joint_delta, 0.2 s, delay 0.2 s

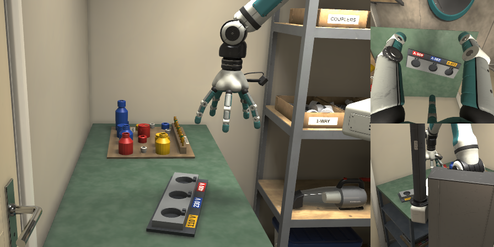R joints -32 25 110 0 45 -58, 483 269 269, 0 0 -100, 0 100 0, 158, tips 0 -90 147, 85 -28 147, 53 73 147, -53 73 147, -85 -28 147. Torso joints 851. Base. Camera -246 1181 581, 68 -68 -27, -70 -71 4

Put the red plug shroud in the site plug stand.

R500499501500500500500 B558436564
